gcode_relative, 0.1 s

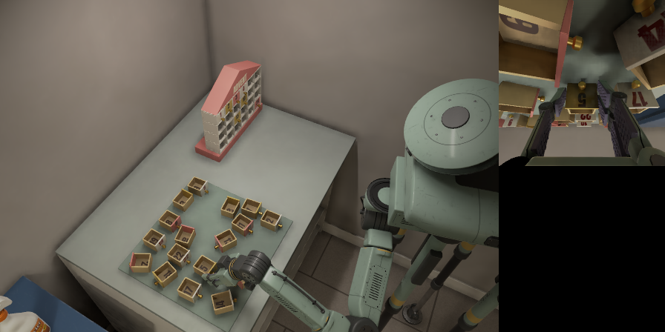R 703 256 40, 59 -18 -79, 29 96 0, 49. Base. Camera 431 787 1255, 18 -62 -76, -97 -26 -1

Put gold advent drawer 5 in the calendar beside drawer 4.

G91 G1 X0.2 Y-1.0 Z13.9 A0.0 B0.0 C0.0 S40.1
